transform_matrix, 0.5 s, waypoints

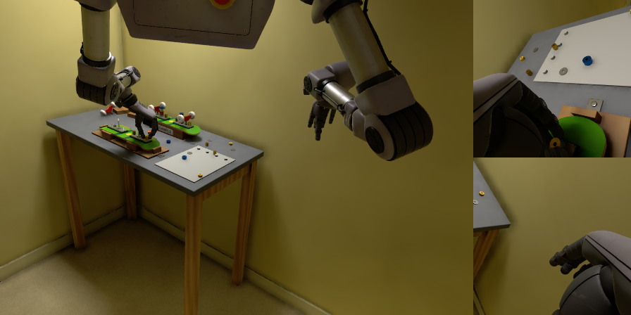R 306 -329 1006, 0 0 -100, 100 0 0, 96, tips 15 -12 123, 26 105 124, 5 106 125, -16 106 122, -40 102 103. L 483 295 847, -1 1 -100, -33 94 1, 10, tips 15 -35 125, 22 -60 126, 5 -59 126, -12 -42 56, -28 -40 51. Base. Camera -693 -130 1348, 90 4 -43, 9 -99 8
right matrix: 0.000 1.000 -0.001 0.306 1.000 0.000 0.001 -0.329 0.001 -0.001 -1.000 1.006; gripper: 0.096; thumb: 0.015 -0.012 0.123; index: 0.026 0.105 0.124; middle: 0.005 0.106 0.125; ring: -0.016 0.106 0.122; little: -0.040 0.102 0.103
left matrix: -0.944 -0.330 -0.005 0.483 -0.330 0.944 0.011 0.295 0.001 0.012 -1.000 0.847; gripper: 0.010; thumb: 0.015 -0.035 0.125; index: 0.022 -0.060 0.126; middle: 0.005 -0.059 0.126; ring: -0.012 -0.042 0.056; little: -0.028 -0.040 0.051
base: 0.000 0.000 0.000

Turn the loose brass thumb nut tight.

right matrix: 0.000 1.000 0.000 0.306 1.000 0.000 0.000 -0.329 0.000 0.000 -1.000 1.006
left matrix: -0.168 -0.986 -0.002 0.485 -0.986 0.168 0.001 0.294 -0.001 0.002 -1.000 0.847; gripper: 0.018; thumb: 0.015 -0.031 0.124; index: 0.022 -0.063 0.125; middle: 0.005 -0.063 0.125; ring: -0.012 -0.041 0.061; little: -0.028 -0.038 0.056
